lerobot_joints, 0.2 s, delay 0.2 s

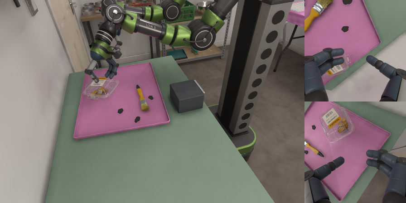R joints 1 29 77 59 -104 59, 679 -80 970, 37 41 -83, 59 -80 -13, 47, tips 0 -32 129, 12 31 130, -12 32 131. L joints -8 31 83 -40 -76 -132, 722 229 1001, 18 16 -97, 70 67 24, 47, tips 0 33 130, 12 -32 131, -12 -32 131. Torso joints 660. Base. Camera 663 900 1411, -14 -75 -64, -97 25 -7
{"right_j1.pos": 0.8, "right_j2.pos": 28.9, "right_j3.pos": 76.7, "right_j4.pos": 58.7, "right_j5.pos": -104.3, "right_j6.pos": 58.7, "right_grip.pos": 37, "right_thumb_x.pos": 0.0, "right_thumb_y.pos": -32.4, "right_thumb_z.pos": 129.3, "right_index_x.pos": 11.5, "right_index_y.pos": 31.3, "right_index_z.pos": 130.4, "right_middle_x.pos": -11.5, "right_middle_y.pos": 31.5, "right_middle_z.pos": 130.7, "left_j1.pos": -7.8, "left_j2.pos": 30.8, "left_j3.pos": 82.9, "left_j4.pos": -40.3, "left_j5.pos": -76.4, "left_j6.pos": -132.4, "left_grip.pos": 38, "left_thumb_x.pos": 0.0, "left_thumb_y.pos": 32.8, "left_thumb_z.pos": 129.6, "left_index_x.pos": 11.5, "left_index_y.pos": -31.7, "left_index_z.pos": 130.9, "left_middle_x.pos": -11.5, "left_middle_y.pos": -31.7, "left_middle_z.pos": 130.8, "t1.pos": 660.4, "forward.pos": 0.0, "left.pos": 0.0, "turn_left.pos": 0.0}

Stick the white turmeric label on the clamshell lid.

{"right_j1.pos": 0.8, "right_j2.pos": 28.9, "right_j3.pos": 76.6, "right_j4.pos": 58.7, "right_j5.pos": -104.3, "right_j6.pos": 58.7, "right_grip.pos": 37, "right_thumb_x.pos": 0.0, "right_thumb_y.pos": -33.0, "right_thumb_z.pos": 129.3, "right_index_x.pos": 11.5, "right_index_y.pos": 31.2, "right_index_z.pos": 130.4, "right_middle_x.pos": -11.5, "right_middle_y.pos": 31.6, "right_middle_z.pos": 130.6, "left_j1.pos": -5.1, "left_j2.pos": 28.7, "left_j3.pos": 89.3, "left_j4.pos": -38.2, "left_j5.pos": -78.5, "left_j6.pos": -137.3, "left_grip.pos": 38, "left_thumb_x.pos": 0.0, "left_thumb_y.pos": 32.8, "left_thumb_z.pos": 129.6, "left_index_x.pos": 11.5, "left_index_y.pos": -31.2, "left_index_z.pos": 130.8, "left_middle_x.pos": -11.5, "left_middle_y.pos": -31.7, "left_middle_z.pos": 130.4, "t1.pos": 660.4, "forward.pos": 0.2, "left.pos": 0.1, "turn_left.pos": 0.0}
